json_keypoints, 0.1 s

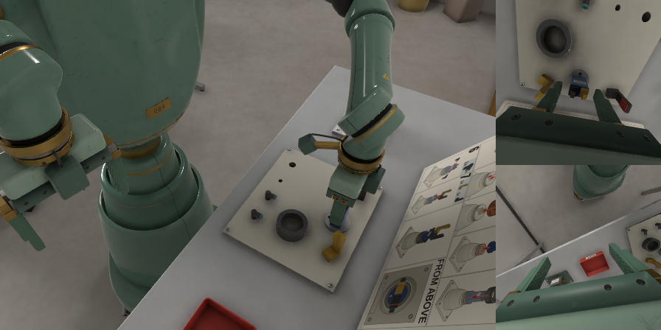R 348 -250 225, 0 0 -100, 0 100 0, 110. L 535 118 60, 0 0 -100, -23 97 0, 60. Base. Camera 703 -303 635, -47 48 -74, 71 70 0
{"right": {"points": [347.8, -250.1, 345.4, 347.9, -315.1, 225.4, 347.9, -185.1, 225.4]}, "left": {"points": [535.6, 117.7, 179.9, 526.3, 156.9, 60.1, 544.4, 79.4, 59.7]}, "base": [0.0, 0.0, 0.000]}

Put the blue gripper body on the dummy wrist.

{"right": {"points": [347.6, -250.1, 345.5, 347.7, -315.1, 225.5, 347.7, -185.1, 225.5]}, "left": {"points": [534.8, 118.1, 163.2, 525.9, 157.3, 43.3, 544.0, 79.8, 43.1]}, "base": [0.0, -0.1, 0.000]}
